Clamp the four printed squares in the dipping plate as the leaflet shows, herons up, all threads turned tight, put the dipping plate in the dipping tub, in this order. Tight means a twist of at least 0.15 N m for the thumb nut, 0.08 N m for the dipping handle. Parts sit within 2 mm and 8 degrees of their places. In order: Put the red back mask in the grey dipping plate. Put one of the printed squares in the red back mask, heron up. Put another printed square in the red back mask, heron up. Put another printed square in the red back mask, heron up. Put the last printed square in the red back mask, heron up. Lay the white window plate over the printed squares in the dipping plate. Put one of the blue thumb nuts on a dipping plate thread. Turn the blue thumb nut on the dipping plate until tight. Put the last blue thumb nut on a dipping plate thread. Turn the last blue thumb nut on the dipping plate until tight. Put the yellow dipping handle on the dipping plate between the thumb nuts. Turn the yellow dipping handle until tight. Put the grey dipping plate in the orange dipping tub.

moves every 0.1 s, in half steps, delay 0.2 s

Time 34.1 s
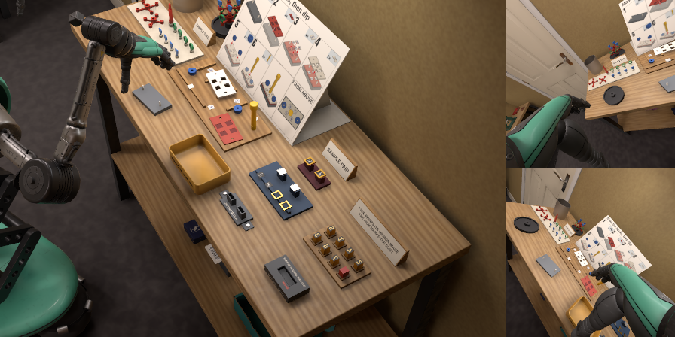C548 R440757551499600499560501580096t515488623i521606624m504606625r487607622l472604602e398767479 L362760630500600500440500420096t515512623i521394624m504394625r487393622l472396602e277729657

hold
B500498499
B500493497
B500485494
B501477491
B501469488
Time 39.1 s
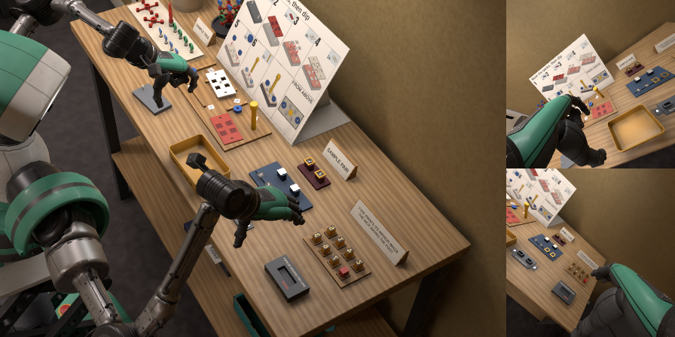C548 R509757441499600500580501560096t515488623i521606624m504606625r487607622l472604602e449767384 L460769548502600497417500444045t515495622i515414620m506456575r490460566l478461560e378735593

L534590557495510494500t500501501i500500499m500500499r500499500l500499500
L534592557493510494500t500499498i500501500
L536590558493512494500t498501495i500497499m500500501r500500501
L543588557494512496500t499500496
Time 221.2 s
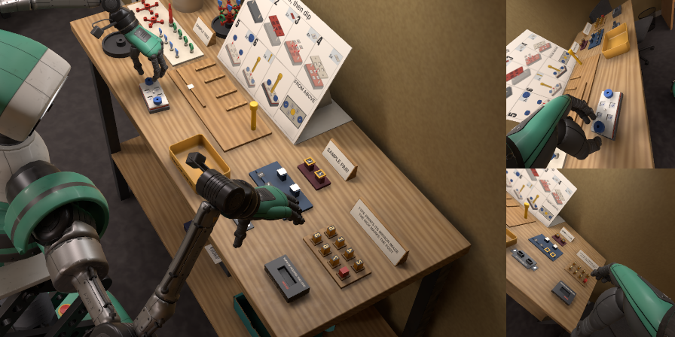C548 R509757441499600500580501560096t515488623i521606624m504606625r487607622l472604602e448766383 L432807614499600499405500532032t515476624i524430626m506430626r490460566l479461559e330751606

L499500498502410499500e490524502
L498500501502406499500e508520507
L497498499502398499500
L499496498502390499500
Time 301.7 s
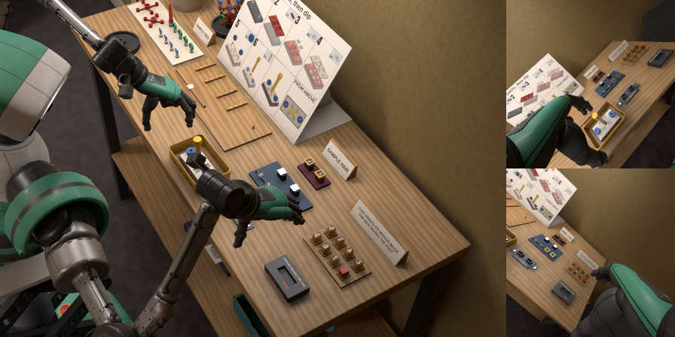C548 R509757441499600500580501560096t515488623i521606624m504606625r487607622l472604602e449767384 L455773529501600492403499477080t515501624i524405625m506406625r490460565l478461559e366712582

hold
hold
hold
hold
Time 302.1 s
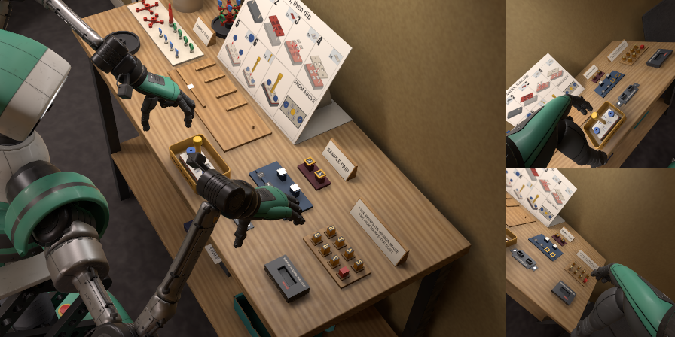C548 R509757441499600500580501560096t515488623i521606624m504606625r487607622l472604602e449767384 L455772529501600492403499477080t515501624i524405625m506406625r490460566l478461560e366713583

hold
hold
hold
hold
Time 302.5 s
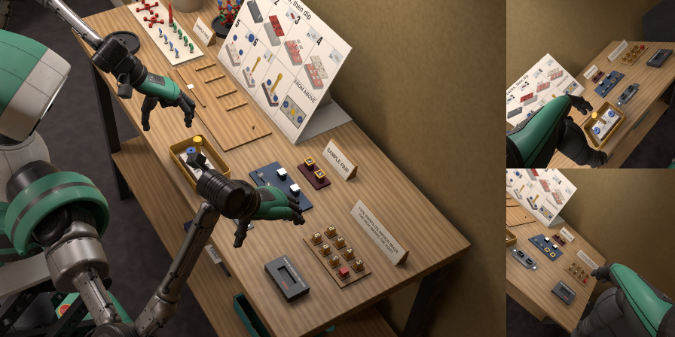C548 R509757441499600500580501560096t515488623i521606624m504606625r487607622l472604602e449767384 L455772529501600492403499477080t515501624i524405625m506406625r490460566l478461560e366713583

done
